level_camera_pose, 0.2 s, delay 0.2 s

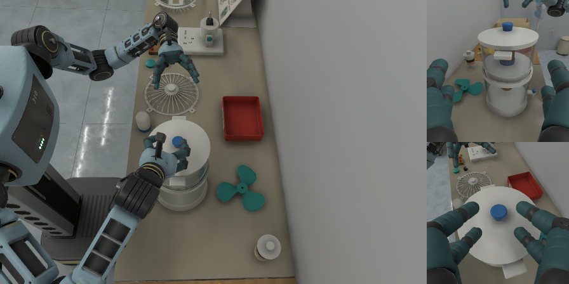R -63 694 372, 20 55 81, 97 1 -25, 42, tips 19 -29 131, 19 29 131, -19 29 131, -19 -29 131. L -69 770 657, 21 15 -97, -98 5 -21, 112, tips 19 66 131, 19 -66 131, -19 -66 131, -19 66 131. Base. Camera 1100, 6 87 49, 100 -7 0
R484674343520555581597501475042t500500500i500500500m500500500r500500500 L483692414521515403402505479112t500500500i500500500m500500500r500500500 B500500500

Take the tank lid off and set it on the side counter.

R485673345520556581597500475043i500501500m500501500r500499500
